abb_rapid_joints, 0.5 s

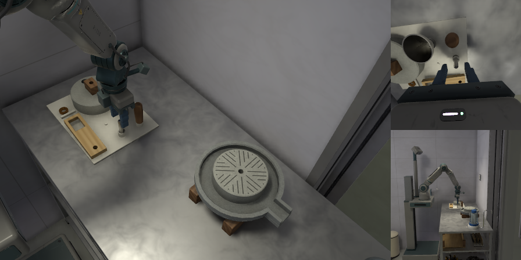R joints 6 39 19 114 -24 32 30, 516 76 83, -1 0 -100, 0 -100 0, 42. Torso joints 586. Base. Camera 235 -525 807, 45 46 -77, 76 -64 6
MoveAbsJ [5.8,39.1,19.1,113.6,-23.6,31.6,29.8], vmax, fine, tool0;
g_MoveTo 41.8;
Set_torso [585.8];
Set_base [0.0,0.0,0.0];

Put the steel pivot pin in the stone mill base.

MoveAbsJ [4.6,41.2,17.6,113.7,-24.6,29.1,30.8], vmax, fine, tool0;
Set_base [-0.2,0.0,0.0];
